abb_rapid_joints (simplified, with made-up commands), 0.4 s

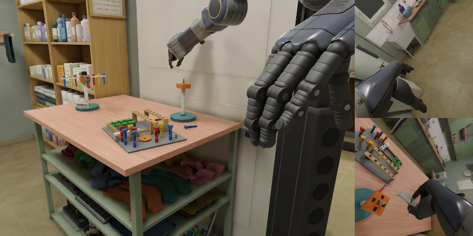R joints 76 69 56 58 -10 -113 -125, 118 -743 1088, 6 -34 -94, 98 18 0, 8, tips 15 31 124, 15 62 125, 7 45 63, -10 43 56, -22 41 51. L joints -59 -55 116 127 77 -93 -6, 284 404 1130, 0 0 -100, -100 0 0, 96, tips 15 12 123, 21 -106 124, 4 -106 125, -13 -107 122, -28 -104 102. Torso joints 699. Base. Camera 486 626 1215, -26 -92 -28, -96 27 0
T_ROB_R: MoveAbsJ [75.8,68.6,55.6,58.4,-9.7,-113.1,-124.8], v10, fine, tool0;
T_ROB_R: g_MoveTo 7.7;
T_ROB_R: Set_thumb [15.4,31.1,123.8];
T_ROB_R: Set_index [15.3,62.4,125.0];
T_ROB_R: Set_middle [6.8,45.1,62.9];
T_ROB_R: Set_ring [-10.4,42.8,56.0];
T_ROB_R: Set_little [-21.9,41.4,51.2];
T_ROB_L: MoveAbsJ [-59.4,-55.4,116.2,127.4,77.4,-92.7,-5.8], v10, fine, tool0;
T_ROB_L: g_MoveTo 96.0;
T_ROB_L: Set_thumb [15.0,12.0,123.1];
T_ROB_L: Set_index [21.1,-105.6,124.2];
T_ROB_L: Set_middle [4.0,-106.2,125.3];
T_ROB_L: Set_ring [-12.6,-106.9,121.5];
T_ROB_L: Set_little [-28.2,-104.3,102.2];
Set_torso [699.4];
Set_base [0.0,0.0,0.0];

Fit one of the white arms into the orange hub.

T_ROB_R: MoveAbsJ [83.2,68.0,55.9,44.8,-9.7,-107.5,-132.8], v150, fine, tool0;
T_ROB_R: g_MoveTo 0.0;
T_ROB_R: Set_thumb [16.4,43.6,120.8];
T_ROB_R: Set_index [17.3,49.5,121.0];
T_ROB_R: Set_middle [6.8,44.4,62.9];
T_ROB_R: Set_ring [-10.6,43.1,55.7];
T_ROB_R: Set_little [-21.1,40.6,51.8];
T_ROB_L: MoveAbsJ [-59.3,-55.2,116.0,127.5,77.2,-92.6,-6.0], v10, fine, tool0;
Set_torso [700.3];
